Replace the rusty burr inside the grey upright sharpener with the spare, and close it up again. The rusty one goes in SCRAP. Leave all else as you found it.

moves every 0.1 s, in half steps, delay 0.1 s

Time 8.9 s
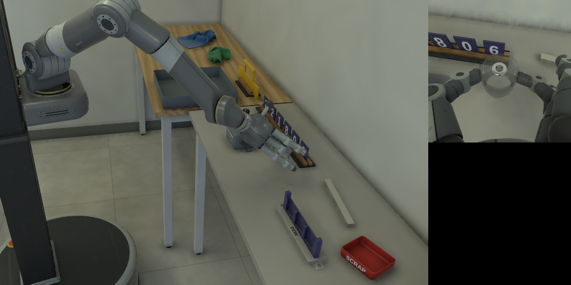C531 R563686559576557531538501407052t500460667i530600675m500536667r470600675e441577534

R500534500
R497518501e504514493
R499506502e500506493
Re501502498
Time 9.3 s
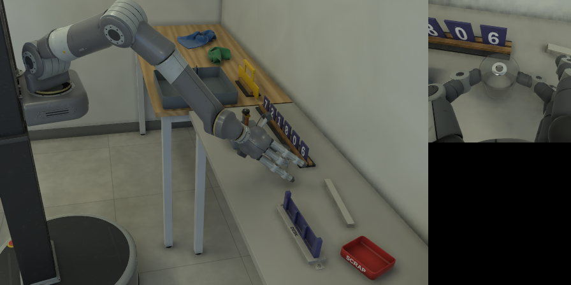C531 R564695559576557531537500407052t500460667i530600675m500536667r470600675e444582534

R500500500
hold
Rt500511497m500483495
R500498500t500501500m500498500
Rt500499502m500501502
Rt500498504m500502505
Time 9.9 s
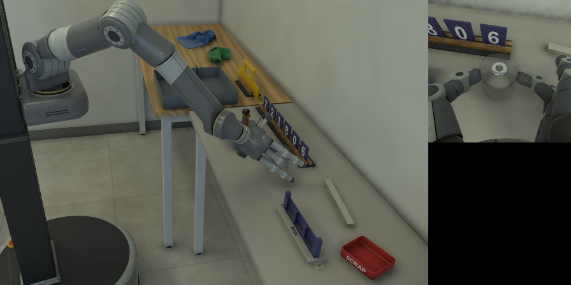C531 R564695559576557531537500407054t500459667i530600675m500537668r470600675e444583533

Rt500497506m500502507
Rt500494508i500506497m500506509r500506497
Rt500491506i500514491m500510507r500514491
Rt500493503i500518488m500509503r500518488
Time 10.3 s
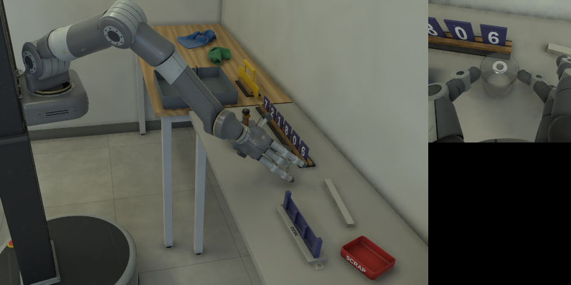C531 R564695559576557531537500407066t500454675i530603673m500543677r470603673e444582533

Rt500495500i500515489r500515489
Ri500511492r500511492
R500498500i500506495r500506495
R500480500i500505496m500501500r500505496
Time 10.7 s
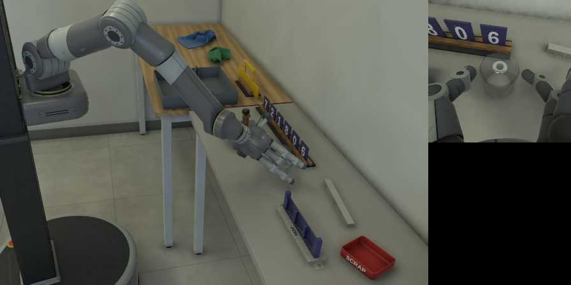C531 R564695559576557531537500407079t500447676i530620662m500550678r470620662e444582533

R499458502i500504496r500504496
R495446504501502506500
R495444509507508511500i500503497r500503497e474462500
R495444509508510514500i500505496r500505496e479452522
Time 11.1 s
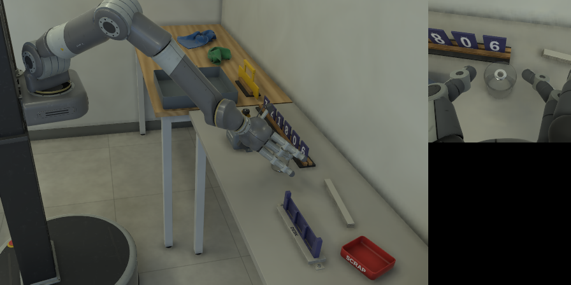C531 R563686559575559530536502407080t500447676i530621660m500550678r470621660e441577534

R493450512508512517500e494444560
R492464516511516521500i500503497r500503497e505446583
R491476518512518522500e509456592
R492478516512518522500
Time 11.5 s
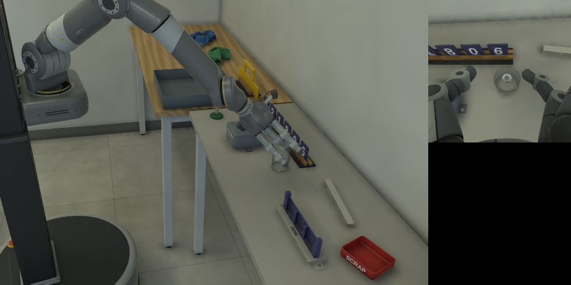C531 R561676562570566527524514404080t500447676i530625657m500550678r470625657e439566545

R491476515511518521500
R491476515510520522500
R491478518511522523500
R489480522512528526500
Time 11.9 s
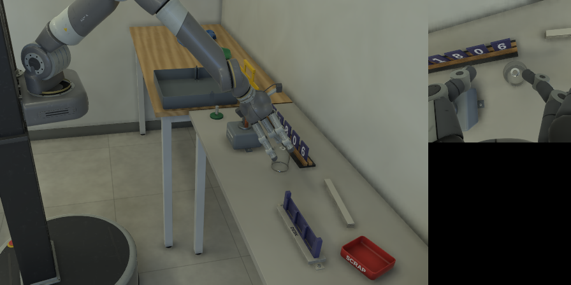C531 R559671565562575524507525403080t500447676i530625657m500550678r470625657e440560563

R485482524513536529500
R485482528514538530500
R484484530514542530500
R483490532515548533500
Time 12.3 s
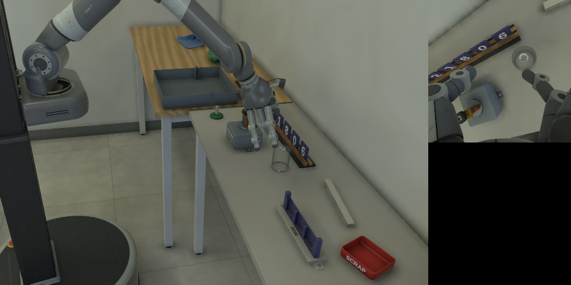C531 R555667570550585517475533409080t500447676i530625657m500550678r470625657e440557581

R481492535516552535500
R480496540516558535500
R477498542515566537500
R473500547513574536500
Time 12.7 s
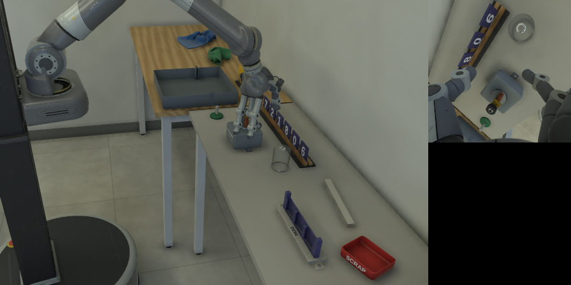C531 R550665578532594511432531433080t500447676i530625657m500550678r470625657e441561597

R471502550511580532500
R469504554508586529500
R468504556506592525500
R467506555504592524500
